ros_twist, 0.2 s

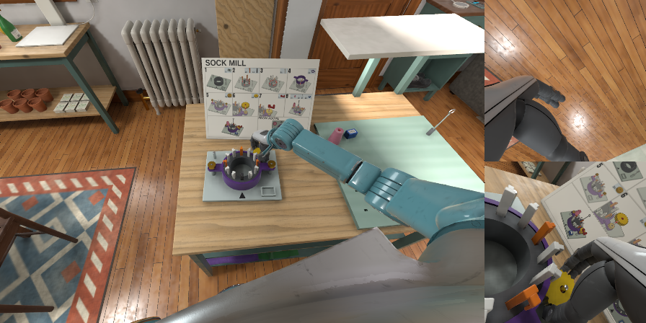R 541 -260 814, 1 0 -100, 99 10 1, 52, tips 15 12 124, 21 78 125, 4 79 125. L -259 381 640, -95 20 -25, -27 -9 96, 96, tips 15 12 123, 21 -106 124, 4 -106 125. Base. Head -21 54. Camera 113 -26 1427, 55 -21 -81, -36 -93 0

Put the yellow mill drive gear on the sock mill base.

right_twist: {linear: {x: 0.000, y: 0.000, z: -0.021}, angular: {x: 0.00, y: 0.00, z: 0.00}}
right_gripper: {position: 0.037}
right_thumb: {thumb_x: 0.000, thumb_y: 0.000, thumb_z: 0.000}
right_index: {index_x: 0.000, index_y: 0.000, index_z: 0.000}
right_middle: {middle_x: 0.000, middle_y: 0.000, middle_z: 0.000}
left_twist: {linear: {x: 0.000, y: 0.000, z: 0.000}, angular: {x: 0.00, y: 0.00, z: 0.00}}
left_gripper: {position: 0.096}
left_thumb: {thumb_x: 0.000, thumb_y: 0.000, thumb_z: 0.000}
left_index: {index_x: 0.000, index_y: 0.000, index_z: 0.000}
left_middle: {middle_x: 0.000, middle_y: 0.000, middle_z: 0.000}
cmd_vel: {linear: {x: 0.000, y: 0.000}, angular: {z: 0.00}}
head: {pan: 0.00, tilt: 0.00}
